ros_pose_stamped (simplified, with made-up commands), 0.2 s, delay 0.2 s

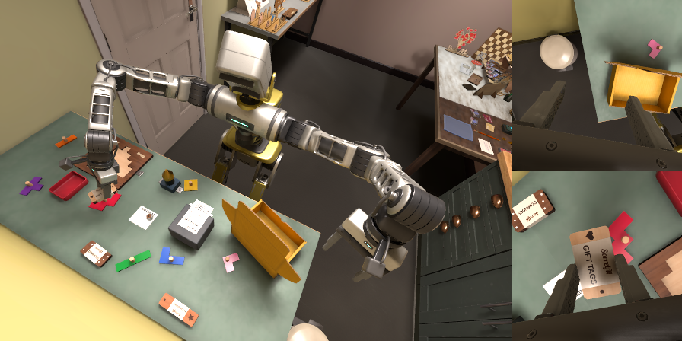R 525 -294 138, 29 -12 -95, -40 -92 0, 44. L 476 439 372, 18 -8 -98, -40 -92 0, 74. Base. Camera 709 266 875, -57 -16 -81, -42 90 12
right_pose: {position: {x: 0.5250, y: -0.2935, z: 0.1382}, orientation: {x: 0.967, y: -0.201, z: 0.154, w: 0.031}}
right_gripper: {position: 0.0438}
left_pose: {position: {x: 0.4759, y: 0.4386, z: 0.3721}, orientation: {x: 0.974, y: -0.203, z: 0.099, w: 0.022}}
left_gripper: {position: 0.0740}
base: {forward: 0.0000, left: 0.0000, turn_left: 0.000}

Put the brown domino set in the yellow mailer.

right_pose: {position: {x: 0.5247, y: -0.2937, z: 0.1384}, orientation: {x: 0.967, y: -0.201, z: 0.154, w: 0.031}}
right_gripper: {position: 0.0389}
left_pose: {position: {x: 0.4765, y: 0.4375, z: 0.3721}, orientation: {x: 0.974, y: -0.203, z: 0.100, w: 0.022}}
base: {forward: -0.0088, left: 0.0013, turn_left: -0.208}
